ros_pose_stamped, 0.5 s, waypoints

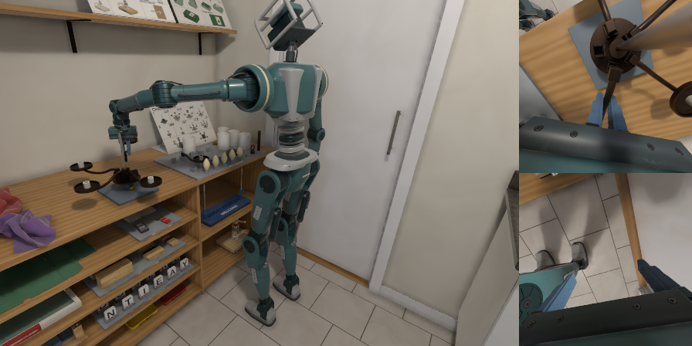R 83 -329 482, 0 0 -100, 0 -100 0, 110. L 517 530 958, 0 -1 -100, 51 86 -1, 10. Base. Camera -727 1040 1421, 60 -69 -41, -74 -67 5
right_pose: {position: {x: 0.0828, y: -0.3292, z: 0.4820}, orientation: {x: 1.000, y: 0.002, z: 0.002, w: 0.001}}
right_gripper: {position: 0.1100}
left_pose: {position: {x: 0.5174, y: 0.5301, z: 0.9579}, orientation: {x: 0.266, y: 0.964, z: -0.005, w: 0.002}}
left_gripper: {position: 0.0099}
base: {forward: 0.0000, left: 0.0000, turn_left: 0.000}

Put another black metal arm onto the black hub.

right_pose: {position: {x: 0.0827, y: -0.3293, z: 0.4820}, orientation: {x: 1.000, y: 0.002, z: 0.002, w: 0.001}}
left_pose: {position: {x: 0.5180, y: 0.5325, z: 0.9403}, orientation: {x: 0.271, y: 0.963, z: -0.002, w: 0.004}}
left_gripper: {position: 0.0000}
base: {forward: 0.0000, left: 0.0001, turn_left: 0.000}
